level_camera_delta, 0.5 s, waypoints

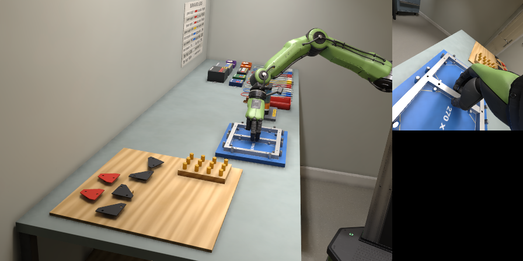R 262 553 1410, 1 100 2, -23 2 -97, 19, tips 15 30 124, 23 64 125, 6 64 125, -10 43 56. Base. Camera 592, 3 36 93, 100 -7 0

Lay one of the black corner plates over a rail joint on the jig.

R499451500494498494501t500500500i500499500m500500500r500497510 B500500500
